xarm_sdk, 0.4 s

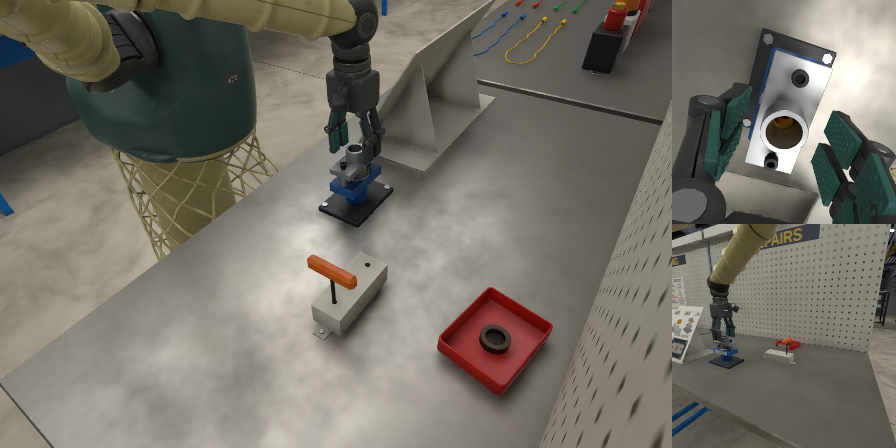R 605 -75 998, 0 0 -100, -100 1 0, 63. Base. Camera 1014 -677 1458, -46 58 -67, 82 57 -6
arm.set_servo_cartesian([604.7, -75.1, 997.8, -179.9, 0.0, -90.7])
arm.set_gripper_position(477)
base.move(0.0, 0.0, 0.0)

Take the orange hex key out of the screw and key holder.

arm.set_servo_cartesian([638.0, -141.7, 1039.4, -180.2, 0.1, -68.8])
arm.set_gripper_position(319)
